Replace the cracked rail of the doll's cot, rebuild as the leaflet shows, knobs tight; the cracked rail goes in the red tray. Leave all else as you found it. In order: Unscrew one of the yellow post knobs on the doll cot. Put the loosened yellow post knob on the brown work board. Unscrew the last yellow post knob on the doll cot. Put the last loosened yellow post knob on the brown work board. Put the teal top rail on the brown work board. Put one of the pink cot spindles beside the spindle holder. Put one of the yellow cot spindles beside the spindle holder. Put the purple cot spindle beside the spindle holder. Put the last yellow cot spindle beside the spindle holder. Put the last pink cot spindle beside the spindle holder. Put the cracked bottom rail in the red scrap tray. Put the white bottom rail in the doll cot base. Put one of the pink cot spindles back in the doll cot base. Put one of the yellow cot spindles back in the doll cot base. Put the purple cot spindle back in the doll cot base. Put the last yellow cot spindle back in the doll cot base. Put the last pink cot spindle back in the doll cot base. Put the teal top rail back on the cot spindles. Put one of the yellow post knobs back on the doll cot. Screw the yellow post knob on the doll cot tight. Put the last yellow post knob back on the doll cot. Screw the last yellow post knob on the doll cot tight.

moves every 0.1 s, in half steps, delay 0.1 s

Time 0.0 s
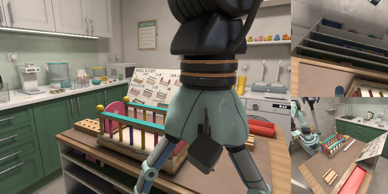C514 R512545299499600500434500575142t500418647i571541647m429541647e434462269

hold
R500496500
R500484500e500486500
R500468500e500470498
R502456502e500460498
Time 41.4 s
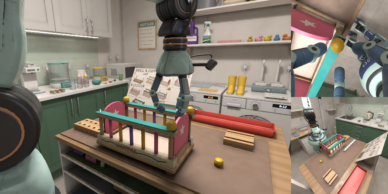C514 R513534360500600500437500422044t500470646i526515646m474515647e446431323

R498512502
R495530506m501499500
R495540506t500504500i496498500m504497500
R498538504
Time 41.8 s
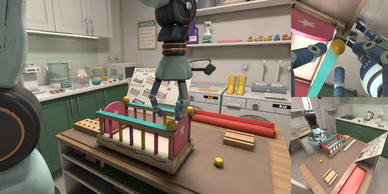C514 R512538360500600500437500422044t500470646i526515646m474515647e448432323

R498530502t500504500i496498500m505498500
R498526500t500504500i496497500m505498500
R500518500t500504500i496497500m505498500
Rt500504500i496498500m504497500
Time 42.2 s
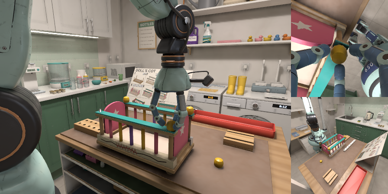C514 R512545360500600500437500422032t500476646i521512646m480512647e451432325

R500502500t500504500i496498500m504497500
Rt500504500i496498500m501499500
Rt500499500i496498500
R500500500500472500500t500502499i497498499m505497498
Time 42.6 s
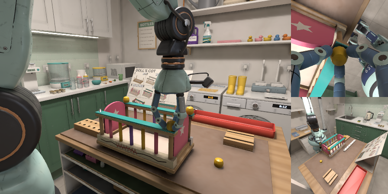C514 R512545361500600500437500422025t500479647i517510647m482510647e451432326

R500500500500426500500t500507497i492495496m511494495
R500500500500396500500t500510496i490493494m514492493
R500500500500390500500t500510496i489492493
R500500500500388498500t500511496i488490493m515493493
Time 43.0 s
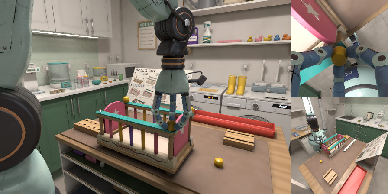C514 R512546360500600500489500401022t500480646i516511646m484508647e452432326

R500498500500388498500t500512495i486489492m516493492
R500498500498388500500i486489491m517492491
R500498500498388500500i485489491
R500498500500388500500
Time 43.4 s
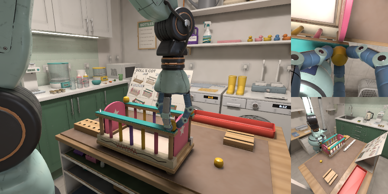C514 R512546360500600500566500425022t500480646i516510646m484508646e451432326

R500498500500388500500
R500498502500388500500
R500500502500388500500
R498500500500388500500
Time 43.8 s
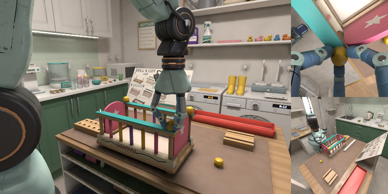C514 R512546361499600500600501499022t500481646i516510646m484508646e452432326

R498498500500388498500i486488491m516493492
R498498500500388498500
R498500500498390500500
R498500500498388500500
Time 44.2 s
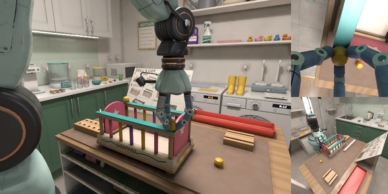C514 R512546361500600500568500573022t500481646i516510646m484509646e451432326

R498498500500386500500
R498500500500388500500
R498500498500390500500
R498498498498388500500
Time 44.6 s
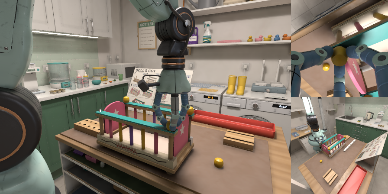C514 R512546361500600500491500600021t500481646i516510646m484509646e452432326

R498500498498386500500
R498500498500388500500
R498500498500390500500m516493492
R500500498500388500500t500505498i493494497m508497497
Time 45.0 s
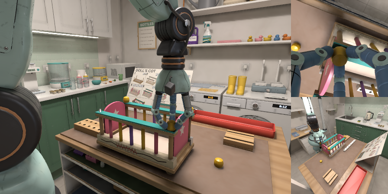C514 R512546361500600500419500559021t500481646i516510646m484509646e452432326

R500500498498390500500t500499500i501500500m500501500
R500500498498416500500t500498500i502501500m498501500
R500500498500462500500t500496500i504502500m497502500
Rt500494500i505502499m495504499
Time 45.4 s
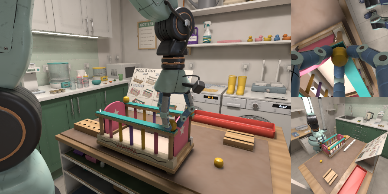C514 R512545361500600500400500496026t500479646i518511647m482510647e452432326

Rt500496500i504502500m495504499
R500500500500500500500m497502500
R498500500
R498500502
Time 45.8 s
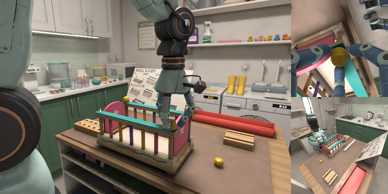C514 R512545361500600500400500495036t500474646i522513646m477513646e452432326

R498500502500528500500
R500500500500570500500
R500500500500598500500
R500500500500606500500
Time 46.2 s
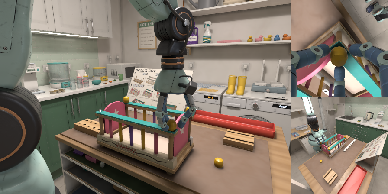C514 R512545361500600500404500528036t500475646i522513646m477513647e451432326

R500500500500608500500
R500500500500608500500
R500500500502606500500
R500500500502606500500
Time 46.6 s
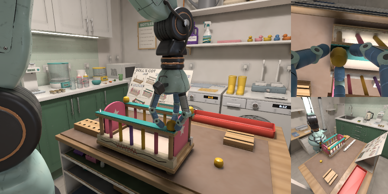C514 R512545361500600500454500589036t500475646i522513646m477513647e451432326

R500500500500608500500
R500500500500608502500
R500500500500608500500
R500500500500606500500
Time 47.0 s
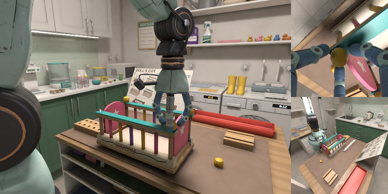C514 R512545361500600500532500595036t500475646i522513646m477513647e451432326

R500500500502606500500
R500500500502606500500
R500500500500608500500
R500500500500606500500
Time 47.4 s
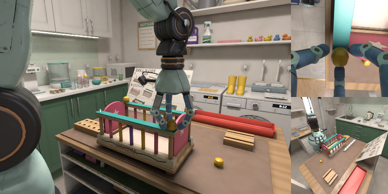C514 R512545361500600500590500543036t500475646i522513646m477513647e451432326

R500500500502608500500
R500500500502606500500
R500500500500608500500
R500500500500606500500
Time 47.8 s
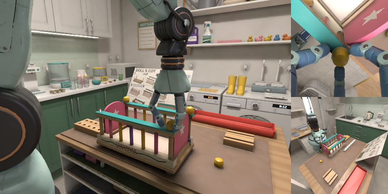C514 R512545361500600500594500465036t500475646i522513646m477513647e451432326

R500500500500606500500
R500500500502608500500
R500500500502606500500
R500500500500606500500i499499500m501499500
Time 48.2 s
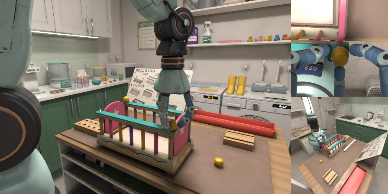C514 R512545361500600500540500409036t500475646i522513646m477513647e451432326

R500500500500608500500t500504501i496497500m504497500
R500500500500606500500
R500500500500608500500t500504500i496498500m505498500
R500500500500608500500t500506500i496498500m505498500
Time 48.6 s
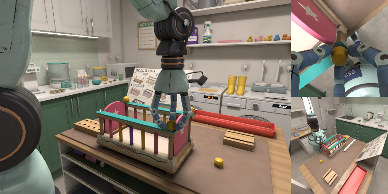C514 R512545361500600500462500407028t500478647i519511647m480511647e451432326

R500500500500550500500i496498500m505498500
R500500500500462500500t500500499i499500500m505497500
R498500500500406500500t500504497i495497497m505496497
R500500500500390500500t500510496i489492494m511494494
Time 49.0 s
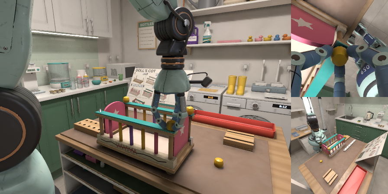C514 R512545361500600500452500412024t500479647i517511647m484509648e451432326

R500498500500386500500t500515494i483488490m515492491
R500498500500386500500
R500498500500388500500
R500498500500388500500i485487491
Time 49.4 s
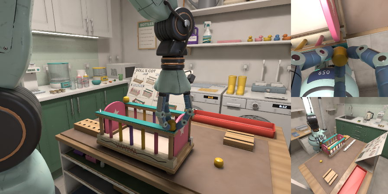C514 R512546361500600500534500406021t500481646i516511646m485509646e451432326

R500498500500388500500
R500498502500388500500
R498498502500390500500
R498498502500390498500
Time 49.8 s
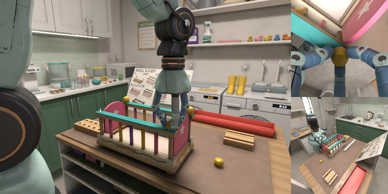C514 R512546360499600500592501462021t500482646i516511646m485509646e452432326

R498498502500386498500t500512494i486486491m515491491
R498498502498386500500
R498498502498390500500
R498498502500390500500
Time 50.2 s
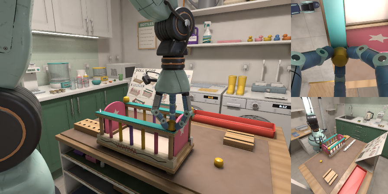C514 R512546361500600500590500544021t500482646i516511646m485509646e451432326

R498498500500390500500
R496498500498388500500i487485490
R496498500498388500500
R496498500500388500500
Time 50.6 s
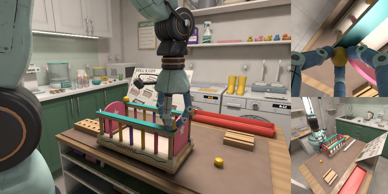C514 R512546361500600500528500596021t500481646i516510646m485509646e451432326

R498498500500388500500
R498498500500388500500
R498498500498388500500
R498498498498388500500
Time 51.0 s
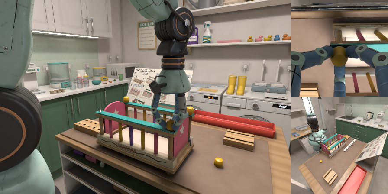C514 R512546361500600500447500585021t500481646i516510646m485509646e452432326

R498498498500388500500
R498498498500388500500i486488492m514493493
R500498498500388500500t500506498i494493497m507496497
R500498498500388500500t500499500i501500500m499500500
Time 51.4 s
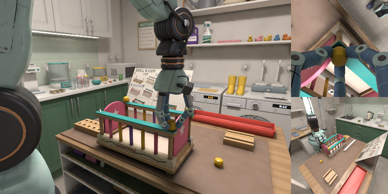C514 R512545361500600500402500518021t500481646i516510646m485509646e451432326

R500500498500418500500t500497500i502501500m498501500
R500500498500462500500t500496500i504501500m497502500
R500500500t500495500i505502500m495504500
Rm494504500
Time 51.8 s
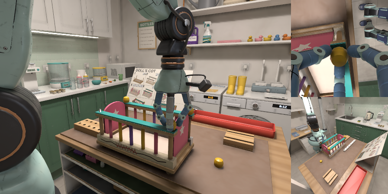C514 R512545361499600500405499470028t500477647i519512647m482511647e451432326

Rm496502500
R500500500500530500500i501500500
R500500500500574500500
R500500500500604500500
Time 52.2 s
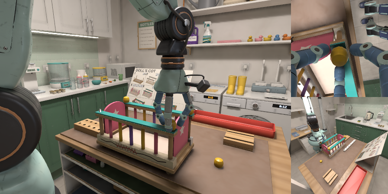C514 R512545361499600500401499485036t500474647i522513647m478513647e451432326

R500500500500612500500
R500500500500612500500
R500500500500610500500
R500500500500612500500
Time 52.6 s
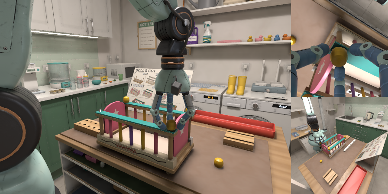C514 R512545361500600500422500563036t500474647i522513647m477513647e451432326

R500500500500614500500
R500500500500612500500
R500500500500610500500
R500500500500612500500
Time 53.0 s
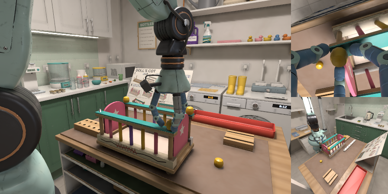C514 R512545361500600499495501600036t500474647i522513647m477513647e451432326

R500500500500612500500
R500500500502614500500
R500500500502612500500
R500500500500612500500
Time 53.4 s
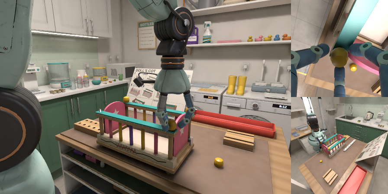C514 R512545361500600500571501570036t500474647i522513647m477513647e451432326

R500500500500612500500
R500500500500612500500
R500500500500612500500
R500500500502612500500
